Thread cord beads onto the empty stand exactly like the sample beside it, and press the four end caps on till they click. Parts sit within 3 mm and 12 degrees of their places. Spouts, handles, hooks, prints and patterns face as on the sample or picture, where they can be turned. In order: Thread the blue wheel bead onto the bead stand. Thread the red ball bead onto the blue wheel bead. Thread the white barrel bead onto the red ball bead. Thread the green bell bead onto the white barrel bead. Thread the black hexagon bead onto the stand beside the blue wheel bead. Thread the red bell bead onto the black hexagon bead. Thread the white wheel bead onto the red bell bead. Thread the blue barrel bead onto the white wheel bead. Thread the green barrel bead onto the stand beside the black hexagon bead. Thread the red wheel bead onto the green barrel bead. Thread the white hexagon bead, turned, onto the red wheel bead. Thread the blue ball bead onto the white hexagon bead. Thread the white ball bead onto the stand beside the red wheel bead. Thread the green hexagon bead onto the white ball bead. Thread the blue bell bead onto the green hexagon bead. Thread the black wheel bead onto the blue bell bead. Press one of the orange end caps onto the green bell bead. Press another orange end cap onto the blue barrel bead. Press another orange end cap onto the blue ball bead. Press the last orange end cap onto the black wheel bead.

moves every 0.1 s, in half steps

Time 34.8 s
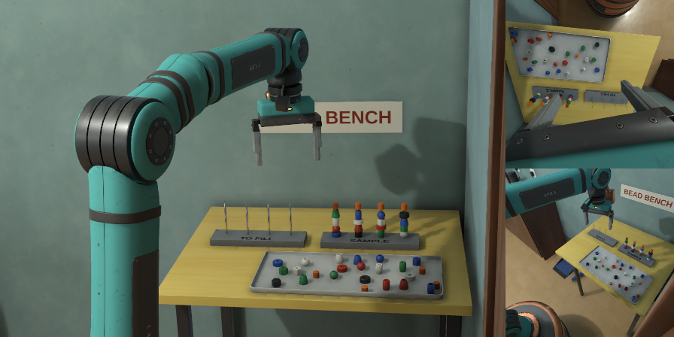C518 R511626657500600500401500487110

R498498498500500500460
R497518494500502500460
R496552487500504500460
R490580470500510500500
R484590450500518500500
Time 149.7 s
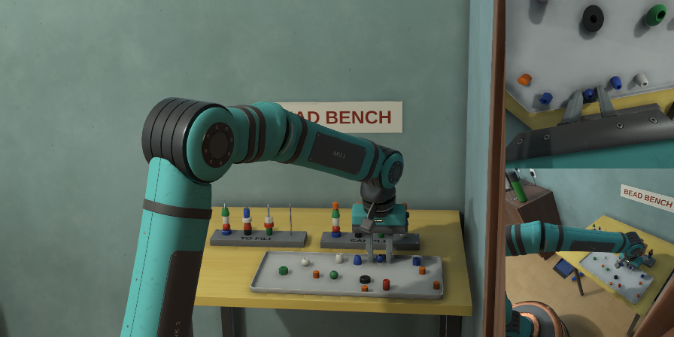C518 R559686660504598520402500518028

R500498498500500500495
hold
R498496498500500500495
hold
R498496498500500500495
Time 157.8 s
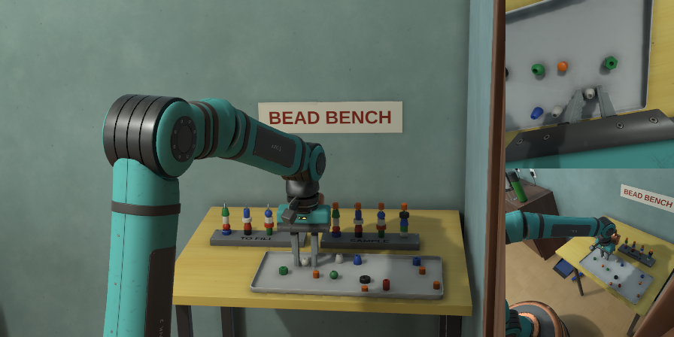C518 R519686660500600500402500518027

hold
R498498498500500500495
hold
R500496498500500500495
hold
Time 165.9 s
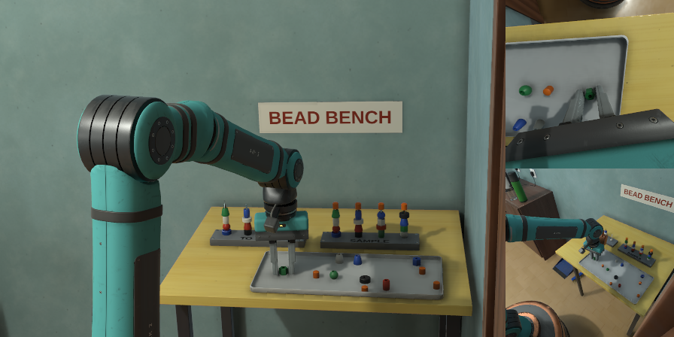C518 R506686651500600500400500502023

R498498498500500500495
R498498498
R498498498500500500495
hold
hold
hold
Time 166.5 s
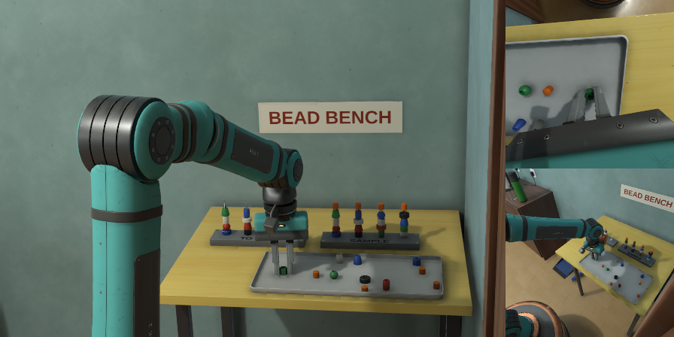C518 R506686651500600500400500502016

R498490498500500500495
R500480500
R500456512500496500500
R503432528500494500500
R507416556500488500500
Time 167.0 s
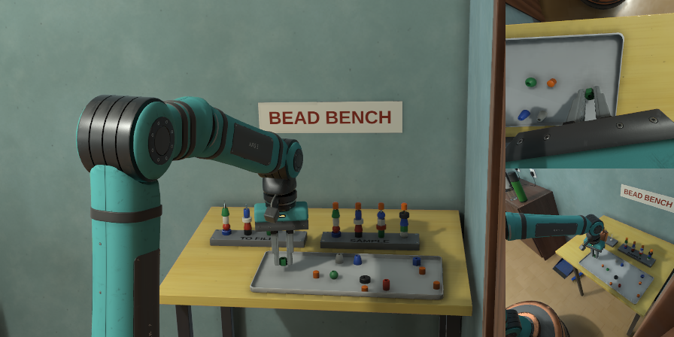C518 R507682652500600500400500501016

R510412576500482500500
R511418594500478500500
R511428603500476500500
R512448613500474500500
R516468619500472500500
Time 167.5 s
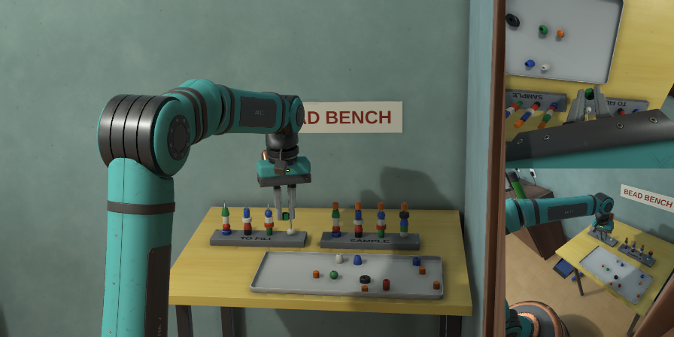C518 R510662675500600500401500484016

R513484616502472500500
R513492603502476500500
R508496572502482501500
R506498544
hold
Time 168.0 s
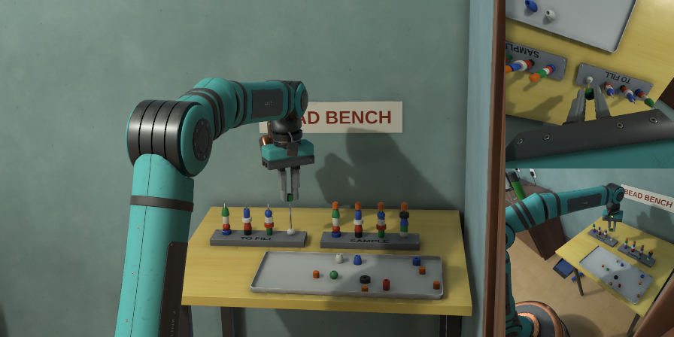C518 R512661695500600500405500467016

R499496504500498500500
hold
hold
R499498497
R499498497
R499504497
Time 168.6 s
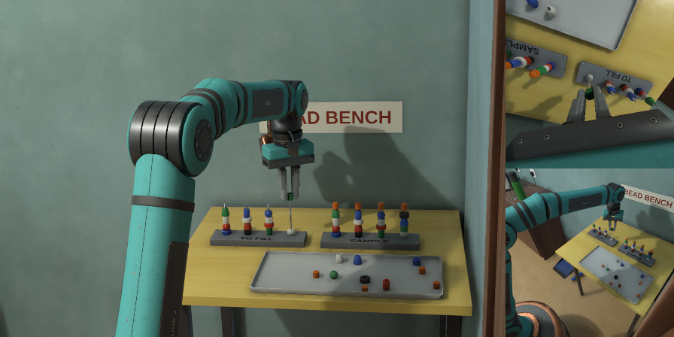C518 R512661697500600500406500466016

R500510500
R500516500
R499518497
R499522497
R499526497
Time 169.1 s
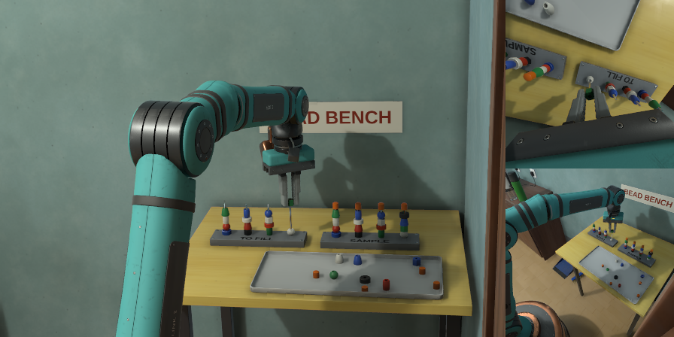C518 R513665697500600500406499466016

R498538499
R499548497
R499552497
R499546497
R498532499
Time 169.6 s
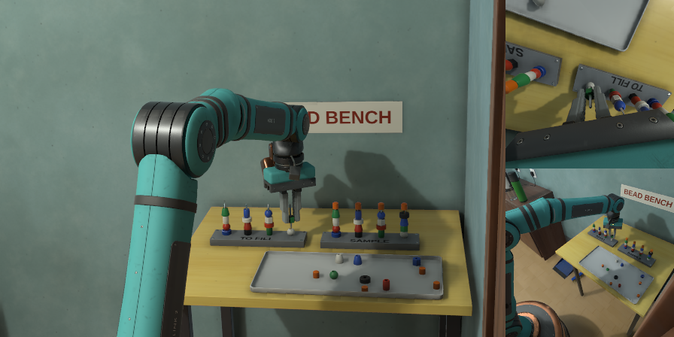C518 R513676697500600500406499466016

R499520497
R499508497
R499502497
hold
hold
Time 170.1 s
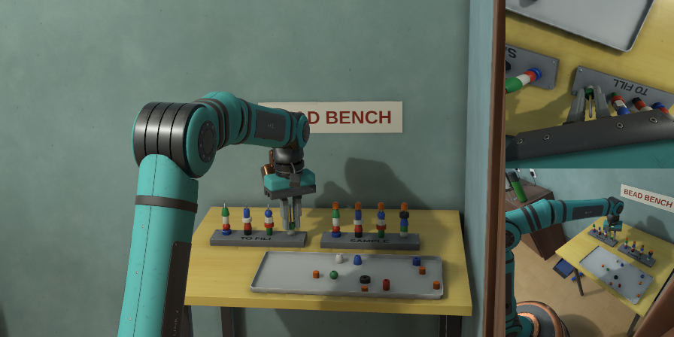C518 R513679697500600500406500466016

R498498499501500498512
hold
hold
hold
R499494497
R499488497
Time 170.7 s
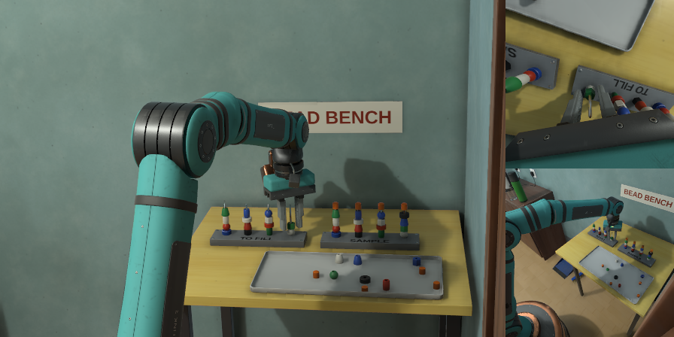C518 R513679697500600500406500466028

R499470497
R499448497
R503426491
R513414481
R531418462500498500500
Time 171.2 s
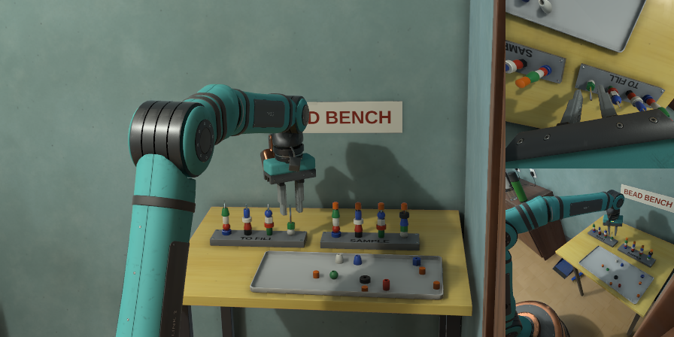C518 R514667695500600500406500466028

R553436442500496500500
R568460423500494500500
R577482413500494500500
R579504410500494500500
R578524412500494500500
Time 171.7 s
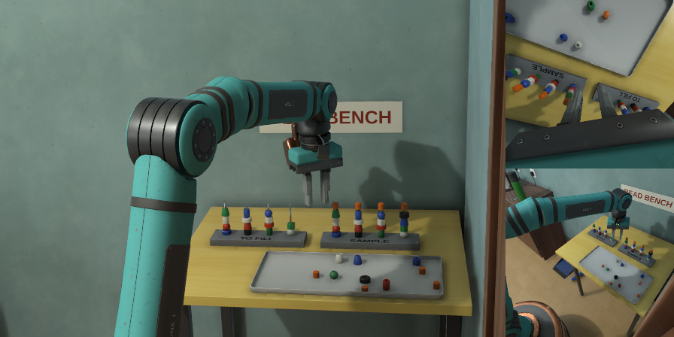C518 R527659681500600500407500463028

R573546417
R567560424498496499500
R559570432499496497500
R551572443501496498500
R536560459
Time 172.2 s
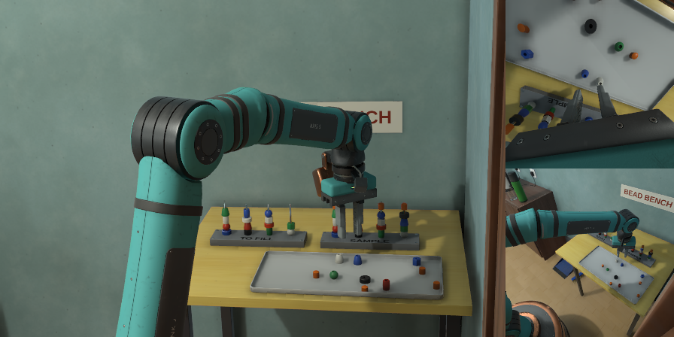C518 R544674662500600500409500459028

R520538476500498500500
R505518489
R499504497
hold
hold
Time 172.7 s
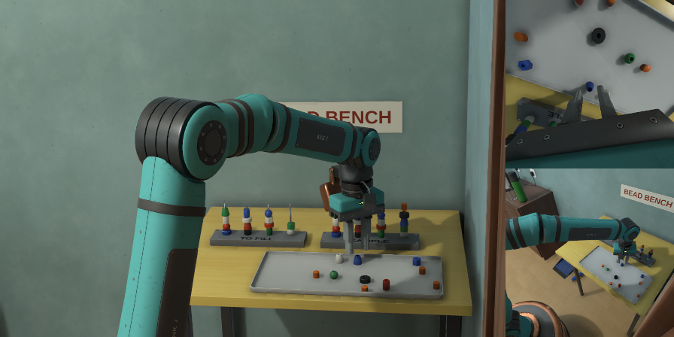C518 R547679660500600500409500458028

R498504499
R500512500
R500520500
R499522497
R497522497
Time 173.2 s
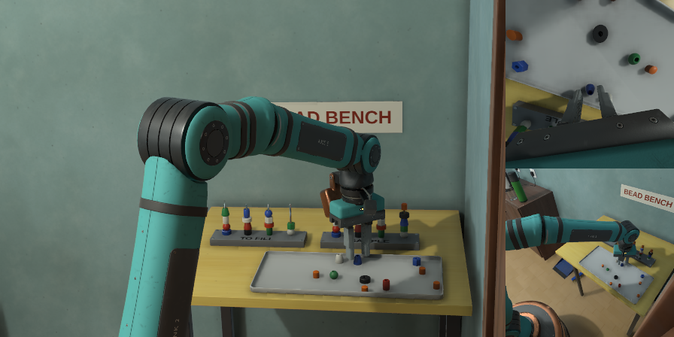C518 R547683660500600500409500458028

R499518497
R498512499
R498506499
hold
hold
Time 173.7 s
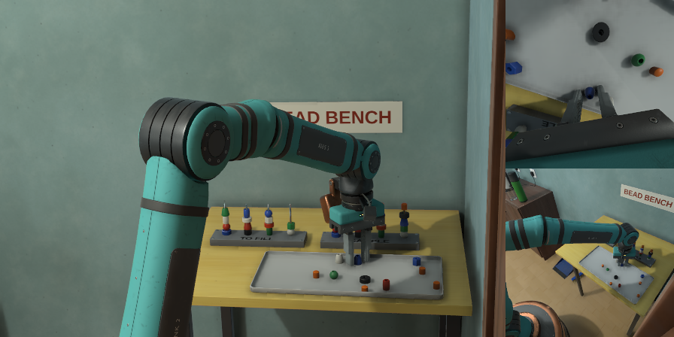C518 R547686660500600500409500458028

R499498497500500500495
hold
R499498497500500500495
hold
R498496499500500500495
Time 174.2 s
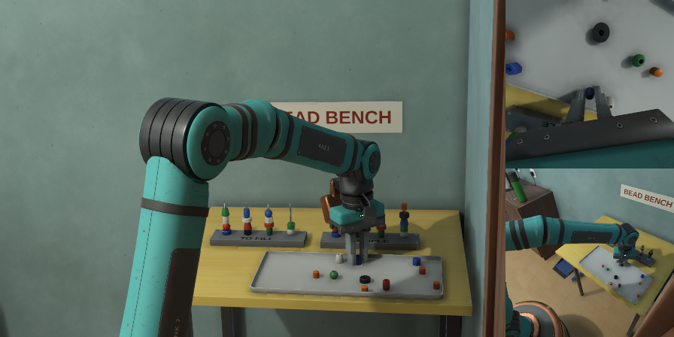C518 R547686660500600500409500458019

hold
R498496499500500500495
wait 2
R499492497
R499482497
R497458501501502498500
R492436507
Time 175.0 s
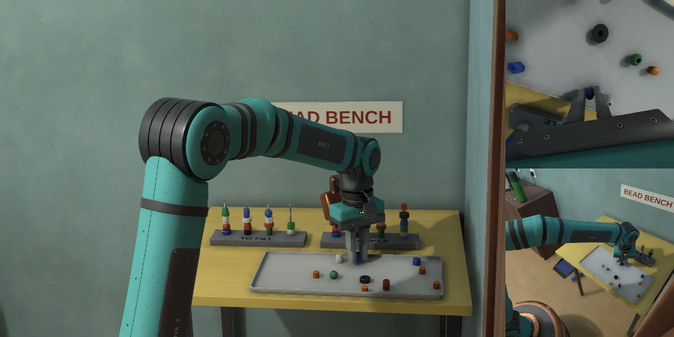C518 R547683660500600500409500459018

R477416522501506498500
R459410537500510500500
R443414556500516500500
R435428568500520500500
R425448578500522500500
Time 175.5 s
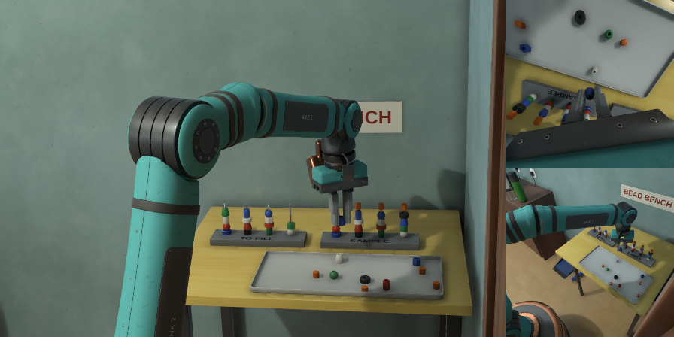C518 R538665670501600500405501467018

R421468583500522500500
R416482585500524500500
R417492586502524501500
R422498581502522502500
R433498569502518502500
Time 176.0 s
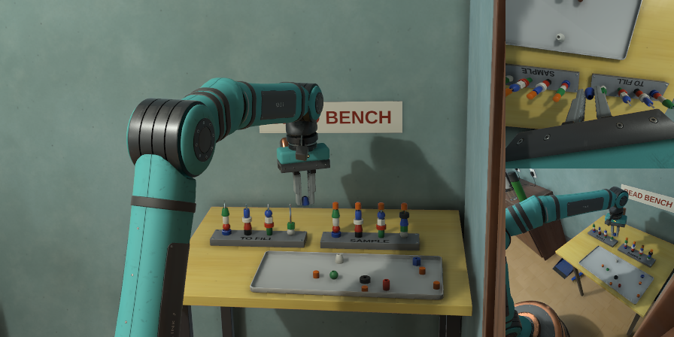C518 R519661690501600500401501485018

R451498547502514500500
R471496527502508500500
R487496509
hold
hold
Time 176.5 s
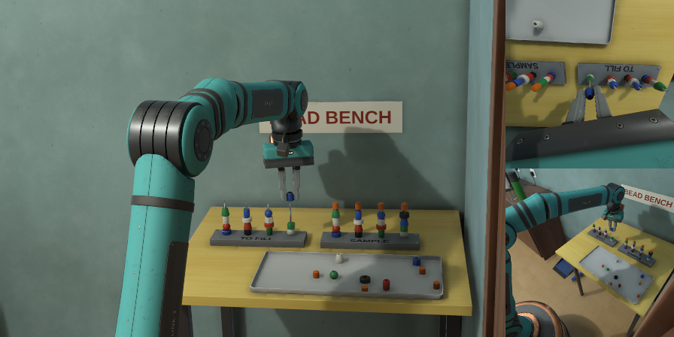C518 R513661697500600500400500492018

hold
R498504500
R496510500
R496516500
R498520500
R498526498
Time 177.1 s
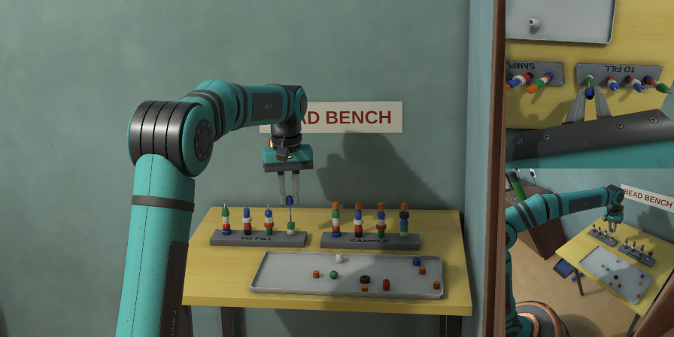C518 R512664697500600500400500492018

R498534498
R498542498
R498544498
R498538498
R498524498
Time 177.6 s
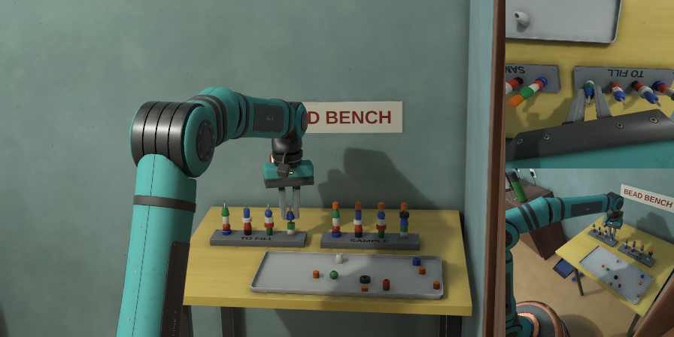C518 R512674697500600500400500492018

R498512498
hold
hold
R498498500500500500510
hold
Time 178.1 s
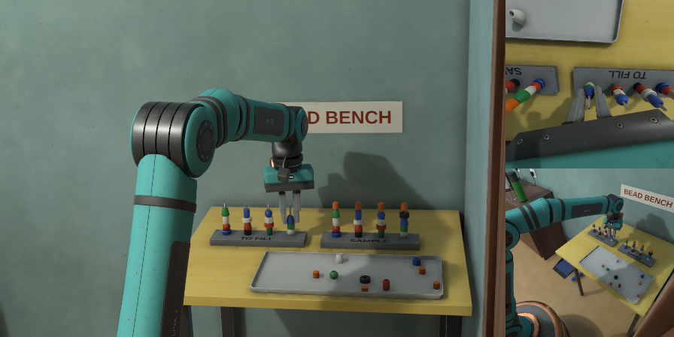C518 R512676697500600500400500492027

hold
hold
hold
R498490498
R500480496
R500456494
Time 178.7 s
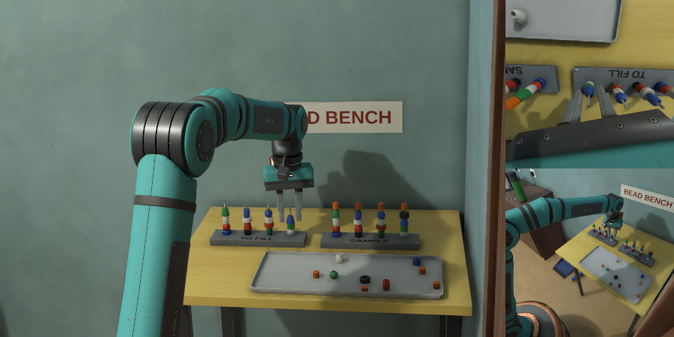C518 R512674697500600500400500492028

R505434486500502500500
R517420465
R531422442500504500504
R546440417500506500500
R555462402500506500500
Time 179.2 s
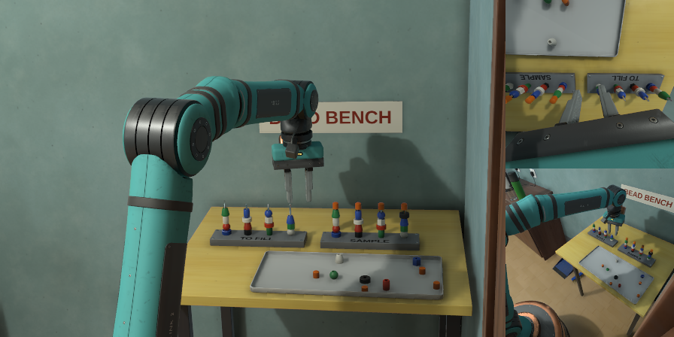C518 R519659686500600500400500495032

R562482393500506500500
R563492389500506500500
R562498388498508498500
R561504390498508498500
R560520393
